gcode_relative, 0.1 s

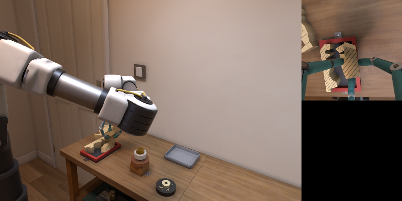R 455 -85 905, 8 17 -98, -45 -87 -19, 31, tips 0 -24 199, 18 10 199, -19 10 199. Base. Camera -67 -821 1394, 70 64 -31, 68 -73 4

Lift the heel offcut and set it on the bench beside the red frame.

G91 G1 X23.7 Y-3.1 Z-12.6 A-0.5 B0.5 C0.8 S15.8
